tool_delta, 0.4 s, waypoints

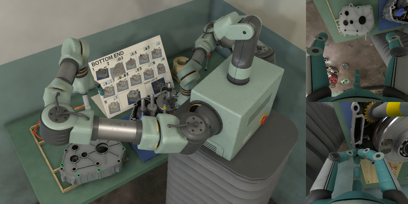R 148 1155 1081, 0 100 0, 18 0 98, 4, tips 0 -10 146, 9 5 146, -9 5 146. L -242 893 891, 0 100 0, 65 0 76, 142, tips 0 82 147, 71 -41 147, -71 -41 147. Base. Camera 1295, 0 70 71, 100 0 0

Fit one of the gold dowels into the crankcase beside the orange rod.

R500500503500500471496t500509495i486494492m514494492 L500500500500500500500 B500500500
